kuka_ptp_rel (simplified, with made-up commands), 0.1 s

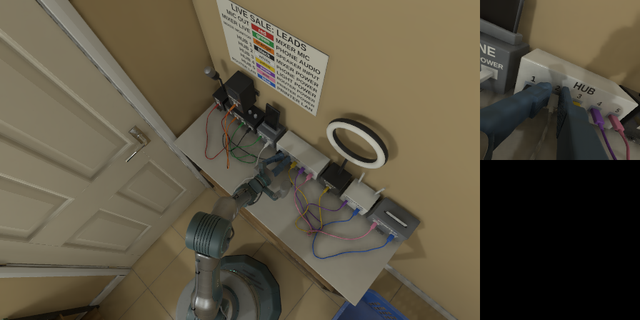R joints -9 31 123 34 -55 158, 697 -11 904, 92 -33 -21, -31 -94 12, 15. Torso joints 20. Base. Camera 273 -177 2046, 27 28 -92, 45 -88 -14

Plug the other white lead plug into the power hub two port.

PTP_REL {A1 0.04, A2 -0.08, A3 0.07, A4 -0.06, A5 -0.04, A6 0.05}
GRIP(0.0)
SET_base({forward 0.3, left -0.1, turn_left -0.01})
